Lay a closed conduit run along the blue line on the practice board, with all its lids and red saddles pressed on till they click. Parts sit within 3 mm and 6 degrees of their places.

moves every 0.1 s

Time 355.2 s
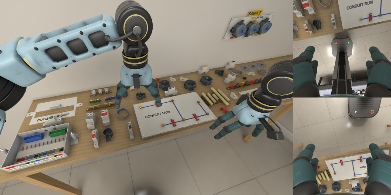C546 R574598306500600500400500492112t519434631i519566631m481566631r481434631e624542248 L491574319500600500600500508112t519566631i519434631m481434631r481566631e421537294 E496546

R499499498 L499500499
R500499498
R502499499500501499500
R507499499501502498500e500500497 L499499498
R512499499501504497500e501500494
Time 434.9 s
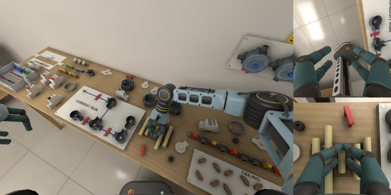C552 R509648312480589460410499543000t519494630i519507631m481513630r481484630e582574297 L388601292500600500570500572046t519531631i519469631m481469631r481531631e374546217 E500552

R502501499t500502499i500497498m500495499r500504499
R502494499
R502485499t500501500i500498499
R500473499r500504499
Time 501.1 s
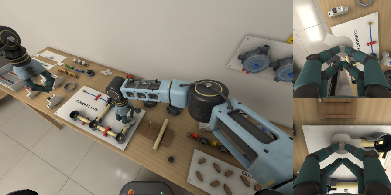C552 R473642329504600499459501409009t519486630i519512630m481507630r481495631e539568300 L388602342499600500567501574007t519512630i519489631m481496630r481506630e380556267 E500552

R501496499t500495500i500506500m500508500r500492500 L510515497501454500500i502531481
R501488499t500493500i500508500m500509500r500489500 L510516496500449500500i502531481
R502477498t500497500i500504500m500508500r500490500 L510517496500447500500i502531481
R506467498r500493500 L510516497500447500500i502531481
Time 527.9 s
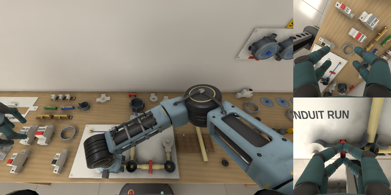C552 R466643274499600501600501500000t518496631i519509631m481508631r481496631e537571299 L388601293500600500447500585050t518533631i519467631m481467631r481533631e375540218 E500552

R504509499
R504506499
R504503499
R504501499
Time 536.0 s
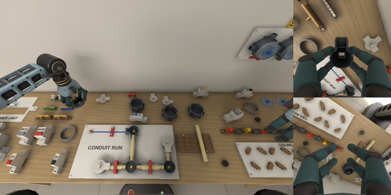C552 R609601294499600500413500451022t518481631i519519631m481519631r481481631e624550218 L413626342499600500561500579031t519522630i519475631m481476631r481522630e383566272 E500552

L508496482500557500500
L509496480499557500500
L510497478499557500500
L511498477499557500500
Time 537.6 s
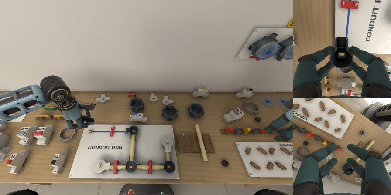C552 R609601294499600500413500451022t518481631i519519631m481519631r481481631e624550219 L426631316499600500502500400031t519522630i519475631m481476631r481522630e376562260 E500552

L507531485500506499500
L503521491t500486496i500523492m500522492r500481493
L501509496t500485495i500525490m500525490r500478491
Lt499487496i500522492m500521492r500482493
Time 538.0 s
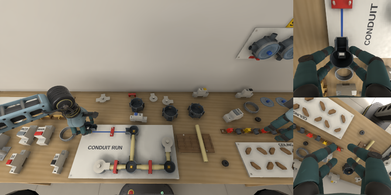C552 R609601294499600500413500451022t518481631i519519631m481519631r481481631e624550219 L427638313500600500499500400031t519522630i519475631m481476631r481522630e376564259 E500552

Lt499490497i500518494m500518494r500486495
hold
L500500499
L500504499501500501500r500484495
L500509499
L500514499501501501500
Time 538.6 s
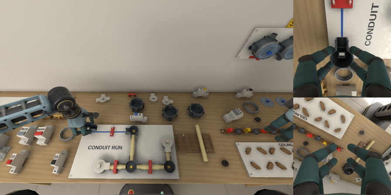C552 R609601294499600500413500451022t518481631i519519631m481519631r481481631e624550219 L427639313500600500499500400032t519523631i519475631m481476631r481523631e376565259 E500552

L500517499
L499517499
L499514499501500500500
L499512499
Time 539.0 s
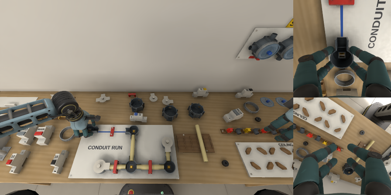C552 R609601294499600500413500451022t518481631i519519631m481519631r481481631e624550219 L427645313499600501499501400032t519523631i519475631m481476631r481523631e377566260 E500552

L500511499
hold
hold
L500501499
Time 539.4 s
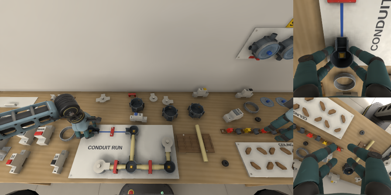C552 R609601294499600500413500451022t518481631i519519631m481519631r481481631e624550219 L427648313499600501499501400032t519523631i519475631m481476631r481523631e377567260 E500552

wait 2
L500499499t499492498i501513496m501513496r501488496
Lt500497500i500505499m500504499r500496499
Lt500501500i500499500m500499500r500501500
L500497499t500503500i500497500m500497500r500503500
L499490499t500505500i500495500m500495500r500505500
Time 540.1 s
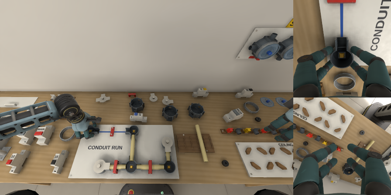C552 R609601294499600500413500451022t518481631i519519631m481519631r481481631e624550219 L427647313499600501499501400037t519526631i519473631m481473631r481526631e377567260 E500552

L499480499t500506500i500494500m500495500r500506500
L500469501i500496500r500505500
L500462504i500499500
L502457515
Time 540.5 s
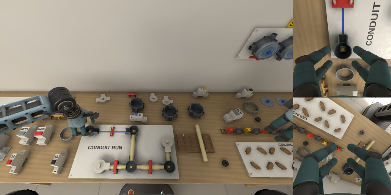C552 R609601294499600500413500451022t518481631i519519631m481519631r481481631e624550219 L427637314499600502499502400046t519531631i519469631m481469631r481531631e376565259 E500552

L504456525500497500500
L504466527499482500500
L503479522499465500500
L503489518500453500500e508500516
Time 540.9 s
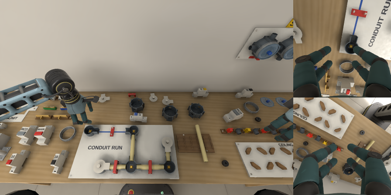C552 R609601294499600500413500451022t518481631i519519631m481519631r481481631e624550219 L428627322499600500523501403046t519531631i519469631m481469631r481531631e378564264 E500552

L502493516500448500500
L502495518500446500500
L503496520500445500500
L504498524501445500500
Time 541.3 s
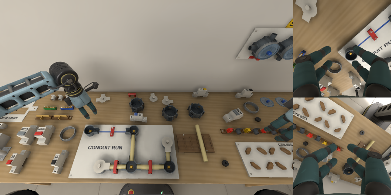C552 R609601294499600500413500451022t518481631i519519631m481519631r481481631e624550219 L429625329499600499575500434046t519531631i519469631m481469631r481531631e381565269 E500552

L504498527501445500500
L504499529501446500500
L504499531501446500500
L504499532501445500500
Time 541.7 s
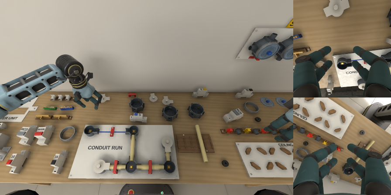C552 R609601294499600500413500451022t518481631i519519631m481519631r481481631e624550219 L431625338499600499599501484046t519531631i519469631m481469631r481531631e386567276 E500552

L504499532501445500500
L505500530501445500500
L505500528501446500500
L504500525501446500500
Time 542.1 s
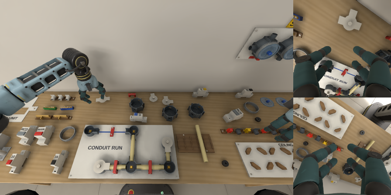C552 R609601294499600500413500451022t518481631i519519631m481519631r481481631e624550218 L432625349500600499585501553046t519531631i519469631m481469631r481531631e393569283 E500552

L503501522501445500500
L502501519501445500500
L502502518501446500500
L502503519501451501500
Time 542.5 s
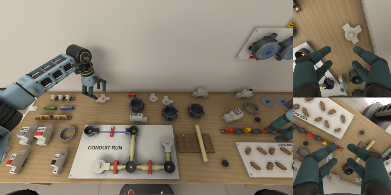C552 R609601294499600500413500451022t518481631i519519631m481519631r481481631e624550218 L433626357501600499537501593046t519531631i519469631m481469631r481531631e399570287 E500552

L503506522501459501500
L504513524501473501500
L503520524
L502517517
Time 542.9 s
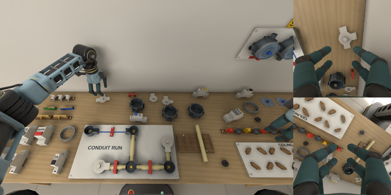C552 R609601294499600500413500451022t518481631i519519631m481519631r481481631e624550218 L434631365500600499507501600046t519531631i519469631m481469631r481531631e407571292 E500552

hold
hold
hold
hold
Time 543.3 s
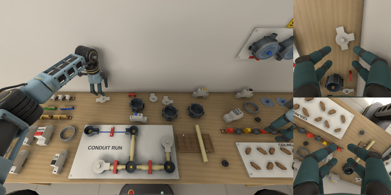C552 R609601294499600500413500451022t518481631i519519631m481519631r481481631e624550218 L435632366500600500507500600046t519531631i519469631m481469631r481531631e410572294 E500552

L500500499
L500504499t500488500i500512500m500512500r500489500
L500509499
L500515499t500495500i500504500m500504500r500495500
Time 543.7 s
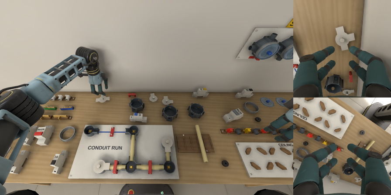C552 R609601294499600500413500451022t518481631i519519631m481519631r481481631e624550218 L435633366500600500507500600030t519522631i519476631m481476631r481524631e410572294 E500552

L499517499t500495499i500510498m500510498r500490498
L499519499t500498500i500503500m500503500r500497500
L499519499t500493498i500510497m500511497r500491498
L500522499t500500501i500499501m500499501r500500501
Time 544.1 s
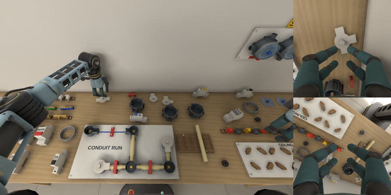C552 R609601294499600500413500451022t518481631i519519631m481519631r481481631e624550218 L435640366500600500507500600016t519517630i519484630m481485630r481517630e412574294 E500552

L500525499
L499527499
L499526499
L499520499
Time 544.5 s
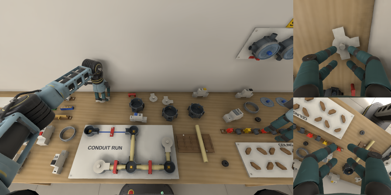C552 R609601294499600500413500451022t518481631i519519631m481519631r481481631e624550218 L435649366500600500507501600022t519519631i519481631m481481631r481518631e415577294 E500552

hold
hold
hold
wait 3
Lt500494500i500505500m500506500r500495500
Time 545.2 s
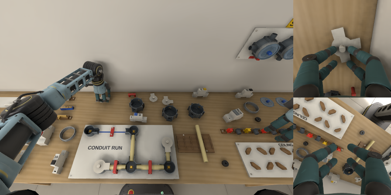C552 R609601294499600500413500451022t518481631i519519631m481519631r481481631e624550218 L435651366500600500507500600022t519519631i519481631m481481631r481518631e416578294 E500552

hold
Lt500494500i500505500m500506500
Lt499494500i500505500m500506500r500495500
Lt499494500i500505500m500506500r500495500
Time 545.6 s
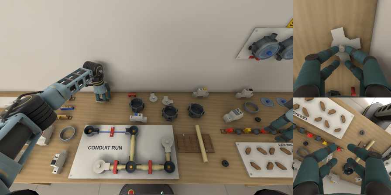C552 R609601294499600500413500451022t518481631i519519631m481519631r481481631e624550218 L435651366500600500507500600012t519513632i519485631m481487631r481514631e416578294 E500552

Lt500499499i500500499m500506500
Lm500506500r500495500
Li500501499r500495500
hold
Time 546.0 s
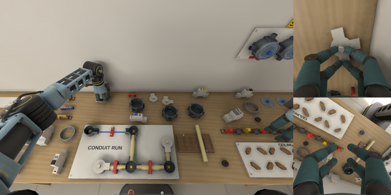C552 R609601294499600500413500451022t518481631i519519631m481519631r481481631e624550218 L435651366500600500507500600012t519512631i519484631m481494632r481508631e416578294 E500552

Lt500495499i500506498m500506497r500495498
Lt500487495i500518492m500518490r500484491
Lt500481490i500528485m500528482r500474483
L499494499t500480489i500531482m500529479r500472481
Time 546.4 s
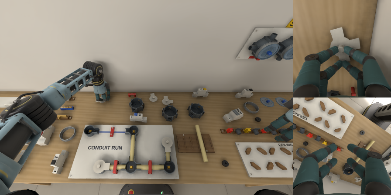C552 R609601294499600500413500451022t518481631i519519631m481519631r481481631e624550218 L435651366500600500507500600008t519510630i519486631m481496631r481506630e416578294 E500552

L499486499m500529480
L500476498i500531482
L500468497
L502460494
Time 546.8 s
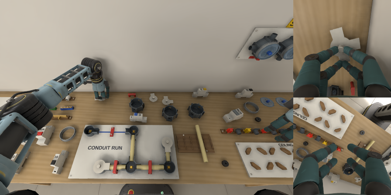C552 R609601294499600500413500451022t518481631i519519631m481519631r481481631e624550218 L435645366499600500507500600007t519509630i519486631m481496630r481506630e413576294 E500552

L506452487
L512452475500501499500
L519458461500502499500
L526470448500503499500
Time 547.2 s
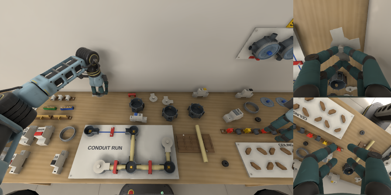C552 R609601294499600500413499451022t518481631i519519631m481519631r481481631e624550218 L439630360500600501508499600007t519509630i519486631m481496630r481506630e404572290 E500552

L531483438499504500500
L535492432499505500500
L537498429498505499500
L538500428498504499500
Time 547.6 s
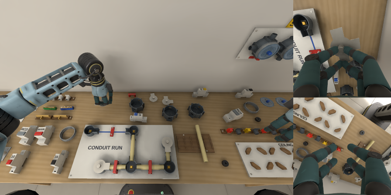C552 R609601294499600500413500451022t518481631i519519631m481519631r481481631e624550218 L450625339500600502513498599007t519509630i519486631m481496630r481506630e396573284 E500552

L538501428498504499500
L538501428499504499500
L537500429499504499500
L537500428498504499500
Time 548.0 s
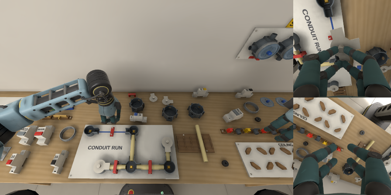C552 R609601294499600500413500451022t518481631i519519631m481519631r481481631e624550219 L463625316500600502517498598007t519509630i519486631m481496630r481506630e394576281 E500552

L538500428498504499500
L538501428499504500500e521515510
L538502428499505500500e528517513
L536505432499505499500e532512516
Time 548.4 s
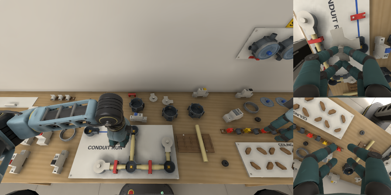C552 R609601294499600500413500451022t518481631i519519631m481519631r481481631e624550219 L476625292500600502522499598007t519509630i519486631m481496630r481506630e400581283 E500552

L533512437499504499500e534514515
L526520449499503499500
L518529463
L510528477
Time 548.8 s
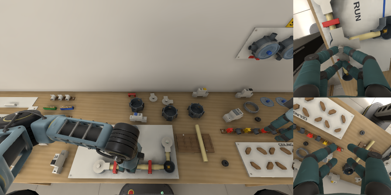C552 R609601294499600500413500451022t518481631i519519631m481519631r481481631e624550219 L484630276500600501526499597007t519509630i519486631m481496630r481506630e410586287 E500552

L504519488t500482491
hold
hold
hold
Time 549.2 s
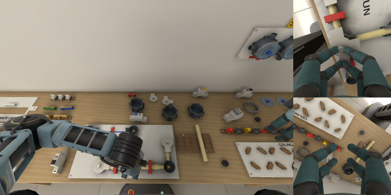C552 R609601294499600500413500451022t518481631i519519631m481519631r481481631e624550219 L486636272501600501526499597007t519509630i519486631m481496630r481506630e411589286 E500552

hold
L500504500499500501500
L500509500498500501500
L500512500
L499513500
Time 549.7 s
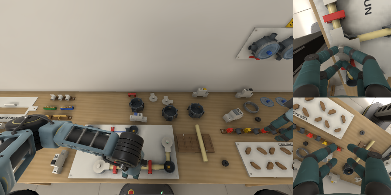C552 R609601294499600500413500451022t518481631i519519631m481519631r481481631e624550219 L487638272500600499526501597007t519509630i519486631m481496630r481506630e412589286 E500552

L499512499
L499511499
L499507499
hold
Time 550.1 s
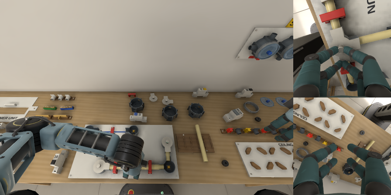C552 R609601294499600500413500451022t518481631i519519631m481519631r481481631e624550219 L487642272500600499526501597007t519509630i519486631m481496630r481506630e411590285 E500552

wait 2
L499503499
L499506499
L499509499
L499511499
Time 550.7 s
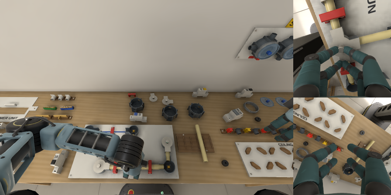C552 R609601294499600500413500451022t518481631i519519631m481519631r481481631e624550219 L487642273500600499526501597007t519509630i519486630m481496630r481506630e411590285 E500552

L499512499t500481490i500530483
L499513499
L499514499
L499513499
L499510499
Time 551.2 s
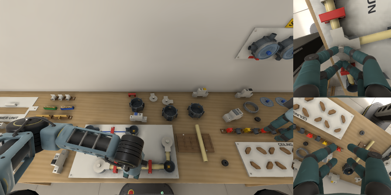C552 R609601294499600500413500451022t518481631i519519631m481519631r481481631e624550220 L487643273500600499526501596007t519510630i519487630m481496630r481506630e411591285 E500552

L499507499
L499504499
L499501499
hold
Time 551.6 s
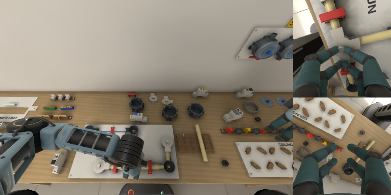C552 R609601294499600500413500451022t518481631i519519631m481519631r481481631e624550219 L487642272500600499526501596007t519510630i519486630m481496630r481506630e411590285 E500552

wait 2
L499500499t500485493i500523488m500522486r500478487
Lt500495498i500508497m500508496r500492496
Lt500501500i500499500m500499500r500501500
L499498499t500503500i500497500m500497500r500503500
L499490499t500505500i500495500m500495500r500505500
L500481500t500506500i500494500m500490500r500508500
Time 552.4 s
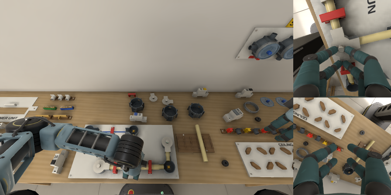C552 R609601294499600500413500451022t518481631i519519631m481519631r481481631e624550219 L487642272500600499526501597014t519513630i519483631m481493631r481509630e411590285 E500552

L502470502i500497500m500490500
L505464506500502500500t500502501i500501501r500506501e510483517
L510465514500509500500e514474523
L515471522500519500500e518472524
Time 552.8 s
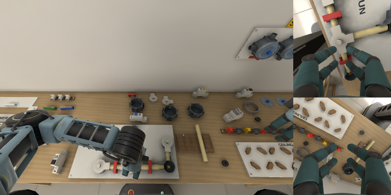C552 R609601294499600500413500451022t518481631i519519631m481519631r481481631e624550219 L488631275500600499529501596020t519517631i519481631m481483631r481517631e414586289 E500552

L518480525501532500500r500501500e518475521
L519487526501544500500
L520493528501551500500
L522496531500554499500
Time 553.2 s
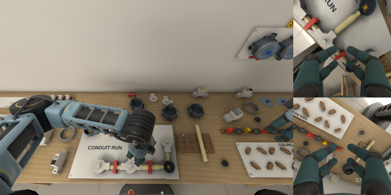C552 R609601294499600500413500451022t518481631i519519631m481519631r481481631e624550219 L495626284499600499567501574019t519517631i519482631m481483631r481517631e420578296 E500552

L524497535500555499500
L525498536501554499500
L523499533501547499500
L519500527501538498500
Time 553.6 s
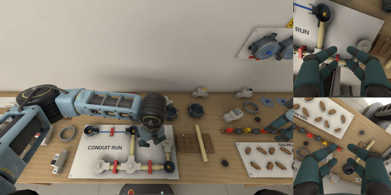C552 R609601294499600500413500451022t518481631i519519631m481519631r481481631e624550219 L503625295499600499598501522019t519517631i519482631m481483631r481517631e427572300 E500552

L512500517501524499500
L505500508501513499500
hold
hold
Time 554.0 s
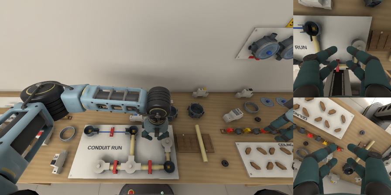C552 R608601294499600500413500451022t518481631i519519631m481519631r481481631e623550218 L506625300500600500600500500019t519517631i519482631m481483631r481517631e430570301 E500552

hold
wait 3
L498500498
hold
hold
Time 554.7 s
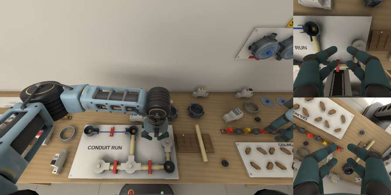C552 R608601294499600500413500451022t518481631i519519631m481519631r481481631e623550219 L506625300500600500600500500019t519517631i519482631m481483631r481517631e429570301 E500552

hold
hold
B500494500
B500485500
B500474501
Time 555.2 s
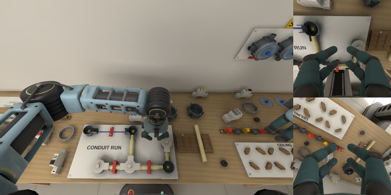C552 R609600294500600500413500451022t518481631i519519631m481519631r481481631e625550219 L507625300501600500600499500019t519517631i519482631m481483631r481517631e431570301 E500552

B500464501
B501455501
B501449500
B501446500
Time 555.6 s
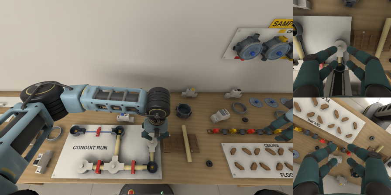C552 R609601294499600500413500451022t518481631i519519631m481519631r481481631e624550219 L506625300500600500600500500019t519517631i519482631m481483631r481517631e430570301 E500552

B500445501
B500445501
B500448501
B501453501
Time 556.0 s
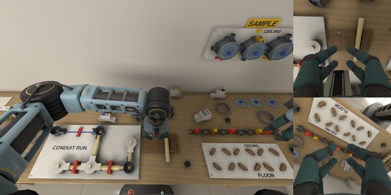C552 R608601294499600500413500451022t518481631i519519631m481519631r481481631e626550219 L506625300500600500600500500019t519517631i519482631m481483631r481517631e432570301 E500552

B501460501
B500468500
B500479500
B500490500
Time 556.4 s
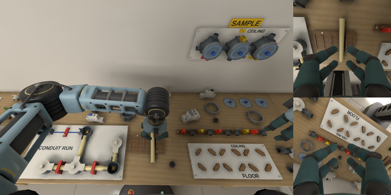C552 R608601294499600500413499451022t518481631i519519631m481519631r481481631e622550219 L505625300500600500600500500019t519517631i519482631m481483631r481517631e427570300 E500552

hold
hold
hold
hold
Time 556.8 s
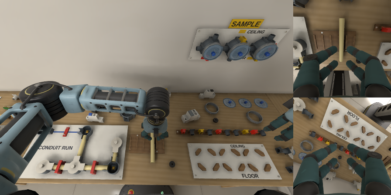C552 R608601294500600500413500451022t518481631i519519631m481519631r481481631e624550219 L506625300500600500600500500019t519517631i519482631m481483631r481517631e430570301 E500552

hold
hold
hold
hold
